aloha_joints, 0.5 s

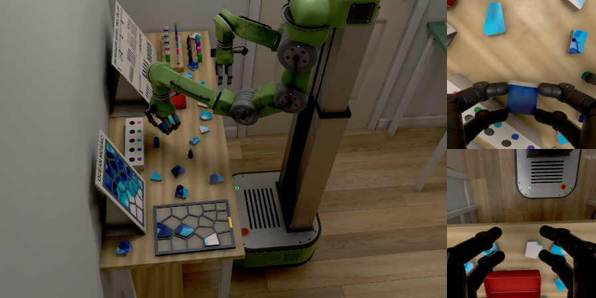R joints -3 -54 42 127 115 153 28, 236 -191 121, 0 0 -100, 0 100 0, 48, tips 18 -32 147, 18 32 147, -18 32 147, -18 -31 147. L joints -23 -2 42 66 130 134 107, 481 25 74, 1 -1 -100, -69 73 -1, 31, tips 18 25 130, 18 -21 130, -18 -24 130, -18 24 130. Torso joints 762. Base. Camera 443 1218 1302, -11 -65 -75, -99 11 4
[-0.405, -0.034, 0.732, 1.159, 2.275, 2.341, 1.863, 0.24, 0.018, 0.025, 0.130, 0.018, -0.021, 0.130, -0.018, -0.024, 0.130, -0.018, 0.024, 0.130, -0.049, -0.945, 0.732, 2.216, 2.013, 2.677, 0.491, 0.38, 0.018, -0.032, 0.147, 0.018, 0.032, 0.147, -0.018, 0.032, 0.147, -0.018, -0.031, 0.147, 0.762, 0.000, 0.000, 0.000]

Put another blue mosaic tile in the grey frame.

[-0.126, -0.154, 0.822, 1.236, 2.196, 2.447, 1.752, 0.13, 0.018, 0.021, 0.128, 0.018, -0.013, 0.127, -0.018, -0.016, 0.127, -0.018, 0.015, 0.127, -0.050, -0.945, 0.732, 2.217, 2.013, 2.676, 0.492, 0.38, 0.018, -0.033, 0.147, 0.018, 0.032, 0.147, -0.018, 0.032, 0.147, -0.018, -0.032, 0.147, 0.762, 0.000, 0.000, 0.000]
